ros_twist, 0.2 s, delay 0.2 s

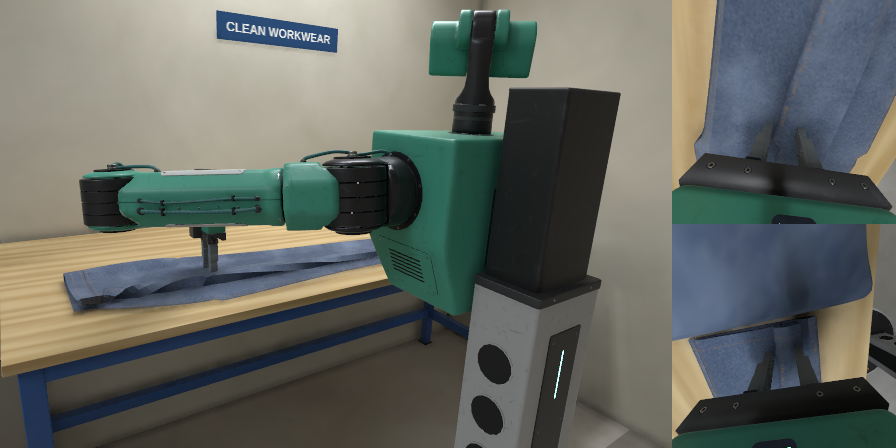R 487 -360 830, -6 1 -100, -100 -1 6, 31. L 571 318 830, -5 1 -100, -100 -1 5, 33. Base. Camera -531 705 1248, 79 -55 -25, -56 -83 5

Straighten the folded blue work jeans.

right_twist: {linear: {x: 0.000, y: -0.001, z: -0.002}, angular: {x: 0.00, y: 0.00, z: 0.00}}
right_gripper: {position: 0.031}
left_twist: {linear: {x: -0.001, y: -0.002, z: -0.005}, angular: {x: 0.00, y: 0.00, z: 0.00}}
left_gripper: {position: 0.033}
cmd_vel: {linear: {x: 0.000, y: 0.000}, angular: {z: 0.00}}
